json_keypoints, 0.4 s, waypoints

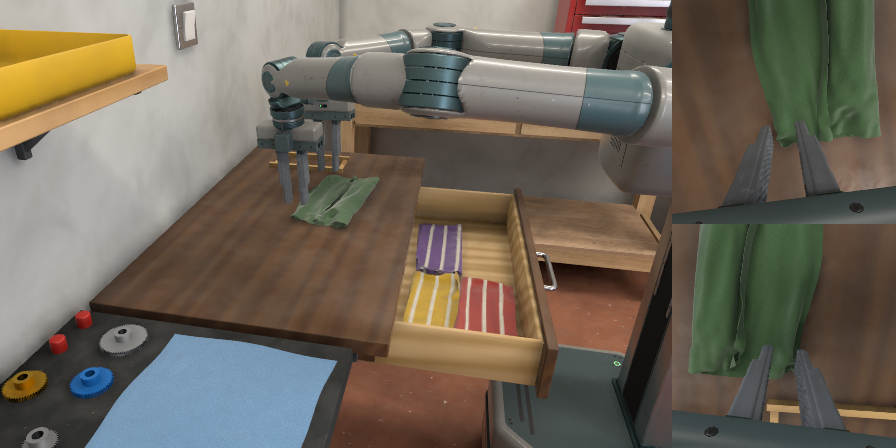R 747 -56 855, -5 8 -100, 99 -10 -6, 26. L 771 148 856, -5 -7 -100, -99 10 4, 26. Base. Camera 461 1190 1333, 19 -88 -45, -98 -21 1
{"right": {"points": [752.6, -65.6, 974.9, 723.9, -53.6, 856.7, 769.7, -58.4, 854.1]}, "left": {"points": [777.0, 155.6, 975.2, 748.0, 150.0, 856.6, 793.8, 145.4, 854.6]}, "base": [0.0, 0.0, 0.000]}

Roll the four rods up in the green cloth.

{"right": {"points": [761.7, -56.9, 941.9, 735.1, -49.5, 823.2, 777.9, -53.5, 821.1]}, "left": {"points": [778.0, 142.8, 941.8, 749.7, 141.0, 823.0, 795.6, 139.0, 821.0]}, "base": [0.0, -0.1, 0.000]}
